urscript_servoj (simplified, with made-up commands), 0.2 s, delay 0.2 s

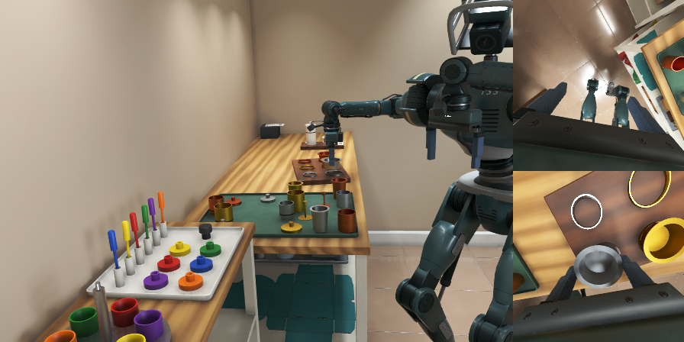R joints 108 131 -104 117 -101 94 -152, 163 -564 85, 1 -1 -100, -65 -76 0, 79. L joints 110 41 -89 112 -71 97 -108, 391 143 252, 0 0 -100, 0 -100 0, 110. Torso joints 339. Base. Camera 1340 806 536, -49 -83 -26, -85 53 -7
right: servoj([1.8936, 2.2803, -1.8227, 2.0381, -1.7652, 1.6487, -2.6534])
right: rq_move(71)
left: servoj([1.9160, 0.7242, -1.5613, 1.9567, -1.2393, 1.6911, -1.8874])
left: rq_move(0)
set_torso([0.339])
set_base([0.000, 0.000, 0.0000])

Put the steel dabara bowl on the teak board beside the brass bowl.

right: servoj([1.8793, 2.3286, -1.8758, 2.0300, -1.7994, 1.5842, -2.6979])
right: rq_move(85)
left: servoj([1.9156, 0.7252, -1.5616, 1.9578, -1.2398, 1.6906, -1.8870])
set_base([0.000, 0.000, -0.0001])
